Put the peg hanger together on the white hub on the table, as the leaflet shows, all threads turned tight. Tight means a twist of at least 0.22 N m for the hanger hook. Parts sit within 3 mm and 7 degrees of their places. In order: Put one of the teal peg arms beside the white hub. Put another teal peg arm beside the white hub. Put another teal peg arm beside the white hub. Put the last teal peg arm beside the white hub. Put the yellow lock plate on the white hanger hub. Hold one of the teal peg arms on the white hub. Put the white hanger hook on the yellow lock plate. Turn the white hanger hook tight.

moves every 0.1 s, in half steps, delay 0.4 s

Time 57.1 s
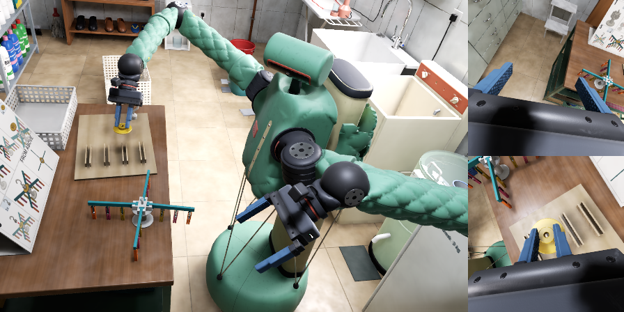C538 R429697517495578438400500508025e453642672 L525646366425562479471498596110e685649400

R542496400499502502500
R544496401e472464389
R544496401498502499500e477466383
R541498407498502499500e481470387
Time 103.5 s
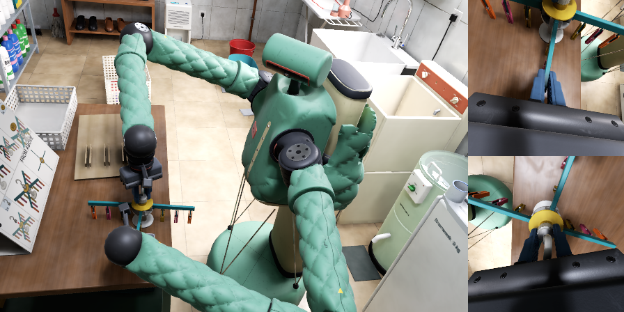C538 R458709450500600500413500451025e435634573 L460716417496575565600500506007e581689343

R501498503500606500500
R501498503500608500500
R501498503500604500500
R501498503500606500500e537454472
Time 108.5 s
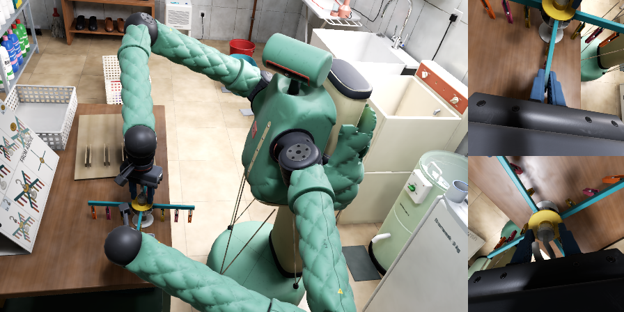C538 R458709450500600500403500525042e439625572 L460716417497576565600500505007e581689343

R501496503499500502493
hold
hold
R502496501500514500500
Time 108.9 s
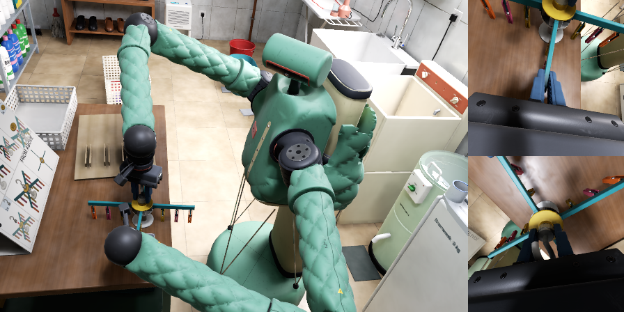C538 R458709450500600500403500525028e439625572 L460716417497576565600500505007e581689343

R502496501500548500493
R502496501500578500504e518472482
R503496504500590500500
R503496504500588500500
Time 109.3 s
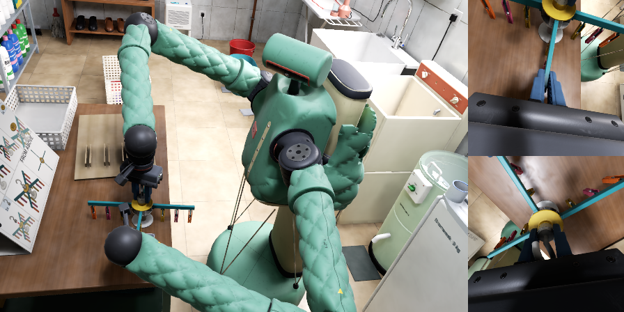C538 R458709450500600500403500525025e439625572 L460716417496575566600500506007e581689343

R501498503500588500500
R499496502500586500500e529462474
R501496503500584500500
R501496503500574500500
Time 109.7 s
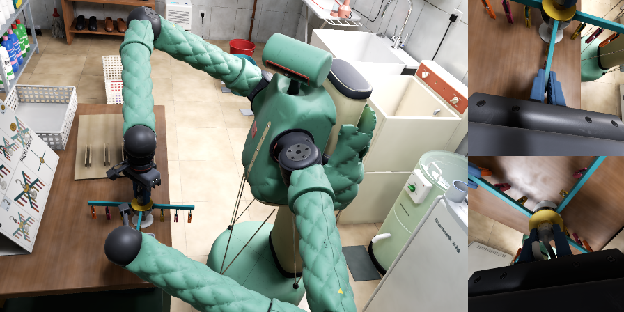C538 R458709450500600500432500573025e444617571 L460716417496575565600500506007e581688343

R501496503502560501500
R499496502501550503500
R499496502499538502500
R501496503500526500504
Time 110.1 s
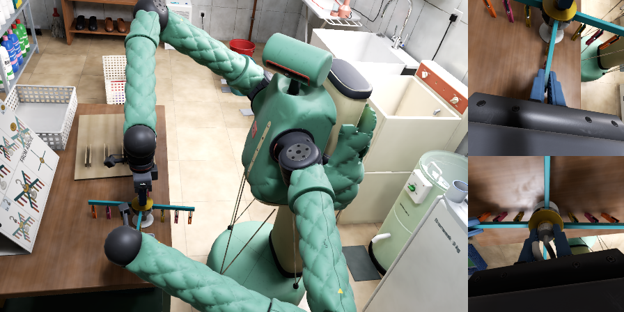C538 R458709450501600500480500598025e449609569 L460716417496575565600500506007e581688343

R501496503500516500500
R501496503500510500500
hold
R499496502499498502500 L504496502
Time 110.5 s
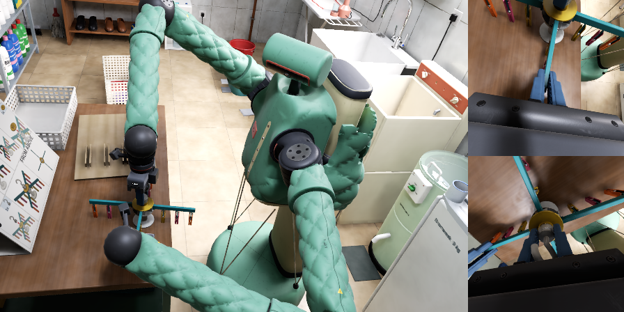C538 R458709450500600500518500598026e454603566 L460716417497576565600500505007e581689343

R499498502499486502500 L505496503500496500500
R502498501500478500500 L512496504500492500500
R504498502500476500500 L518496505499488502500
R504498502497480501500 L518496505499484502500
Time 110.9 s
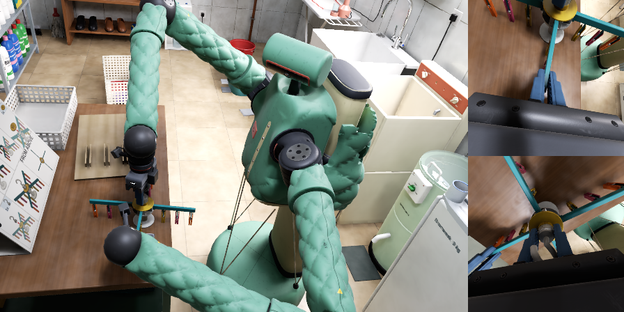C538 R458709450500600500523500597027e454603566 L460716417497576565600500505007e581689343

L512498504
R501498503500498500500 L503498504500498500500
R499500502500504500500 L493498501500506500500
R501498503500508500500 L491498500500510500500
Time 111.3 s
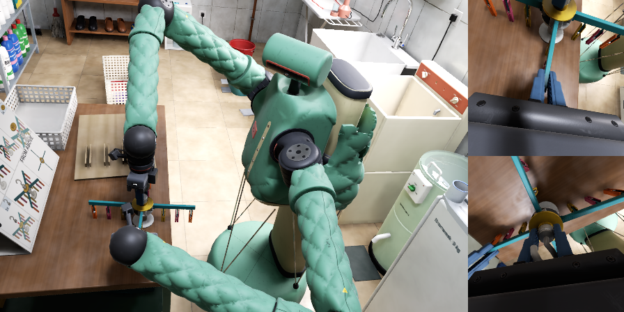C538 R458709450500600501509499600027e452605567 L462716417493576565599500511007e585687343

L495496502
hold
L501496503
R502498501
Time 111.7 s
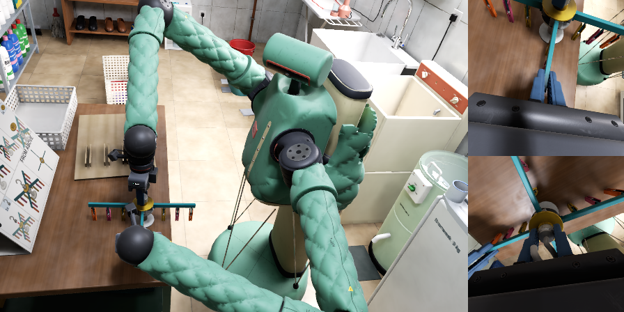C538 R458709450500600500507500600027e452606567 L462716418491576565599500513007e586686343

hold
hold
hold
hold
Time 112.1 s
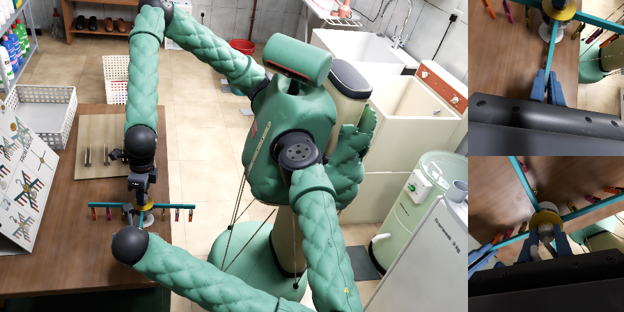C538 R458709450500600500509500600027e452605567 L462716417493576565600500510007e585687343

R501498503500500500529 L499498502500498500529
hold
hold
R504498502
hold
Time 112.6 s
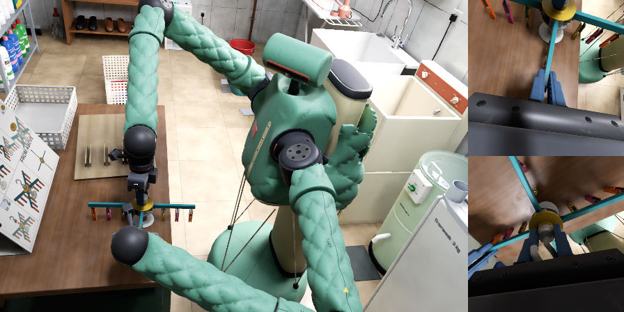C538 R458709450500600500509500600027e452605567 L461716417493576565600500510007e584687343

hold
R501490503 L503492499
R501474503 L504480493
R501454503 L504468484
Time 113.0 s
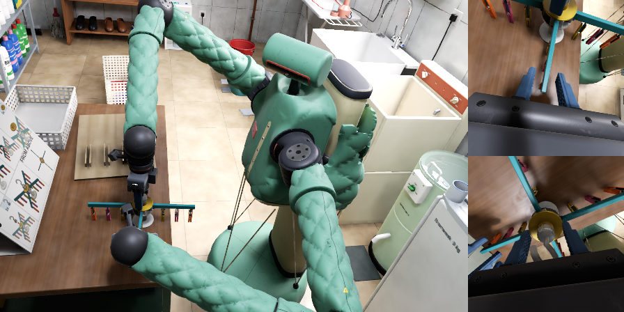C538 R458710450500600501509499600056e452605567 L461716417493575565599500511036e584687343

R503432504 L504454475
R503416504 L503444468
R502408501 L503436463
R502410501 L503436463
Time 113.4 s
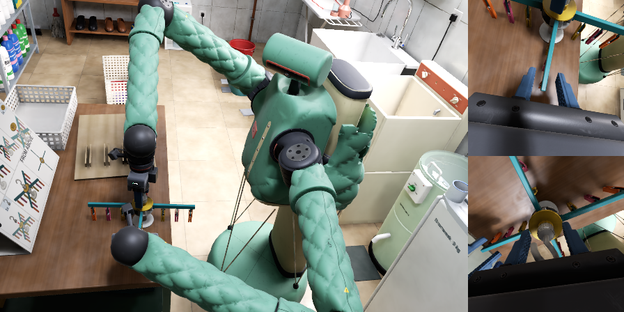C538 R458706450500600501509499600056e453603568 L461714416493575565599500511036e585687343

R501422503 L505446469
R501432503 L502454474
R501448503 L502464483
R503468504 L501476489
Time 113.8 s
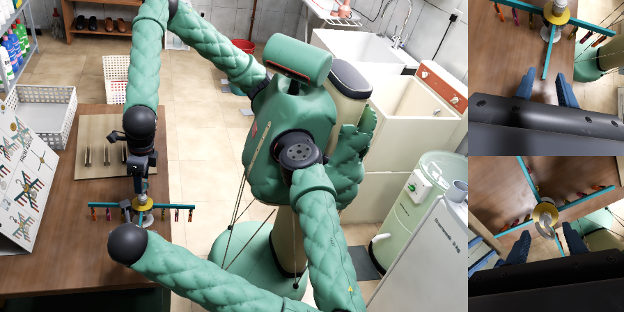C538 R458689450500600500509500600056e457598572 L462703408493576565599500511036e586685343

R504484502
R502494501
hold
hold
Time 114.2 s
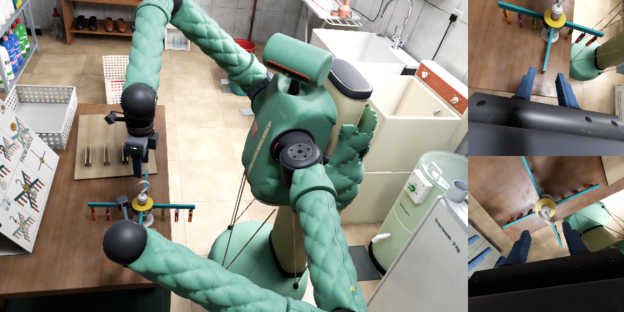C538 R458677450500600500509500600056e458595574 L462695403493576565599500511036e586684343

hold
hold
hold
hold
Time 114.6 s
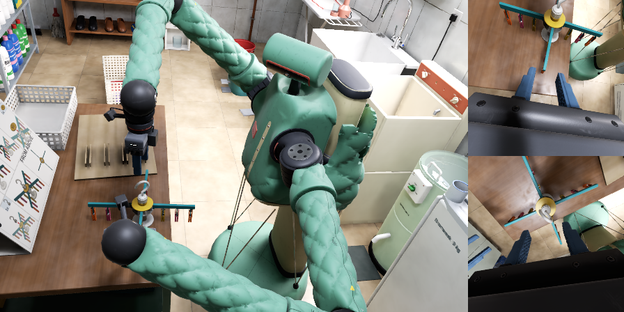C538 R458676449500600500509499600056e459594574 L462694402493576565599500511036e585684343

hold
hold
hold
hold
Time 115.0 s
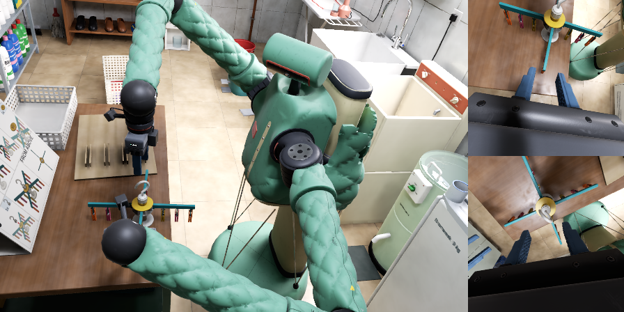C538 R458676450500600500509499600056e459594574 L462694403493576565599500511036e585684343

hold
hold
hold
hold
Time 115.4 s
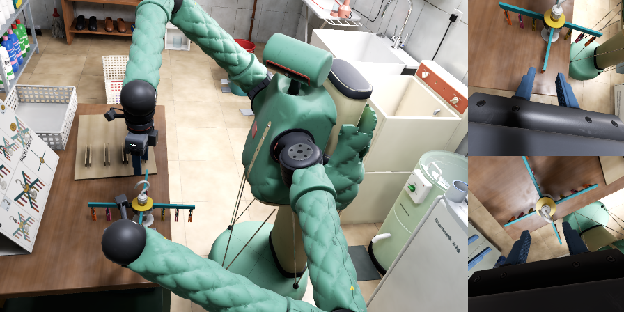C538 R458676450500600500509499600056e459594574 L462694403493576565599500511036e585684343

done
